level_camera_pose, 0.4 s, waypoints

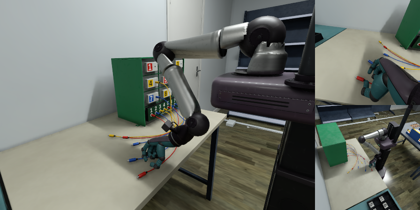R -46 377 458, -41 86 -31, -64 -3 77, 11, tips 18 29 106, 17 66 108, 7 43 74, -10 40 66, -22 39 59. Base. Camera 418, -1 31 95, 100 3 0
R488594365459586469436497577011t500500500i500500500m500500500r500500500l500500500 B500500500

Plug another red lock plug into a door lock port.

R483604363457585471439496579011t499500500
